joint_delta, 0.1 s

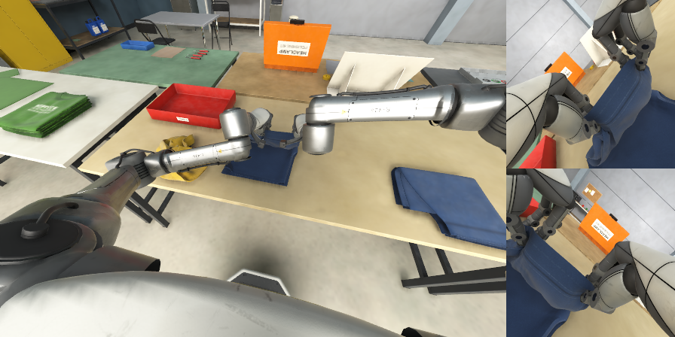R joints 88 44 -88 110 -152 70 -87, 664 -38 141, 39 0 -92, 90 18 39, 1, tips 17 41 134, 25 57 136, 9 59 138, -11 51 132. L joints 43 41 -53 120 10 -72 50, 662 94 140, 39 0 -92, -84 40 -36, 0, tips 17 -43 134, 28 -58 137, 8 -60 136, -11 -52 132. Torso joints 713. Base. Head 13 52. Camera 128 17 585, 60 14 -79, 22 -98 0

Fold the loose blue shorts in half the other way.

R499499499495501496498499t504533485i495479490m497485492r500500500 L501500500495502504499500t504469485i492524489m499511495r500500500 B458500500 E499500
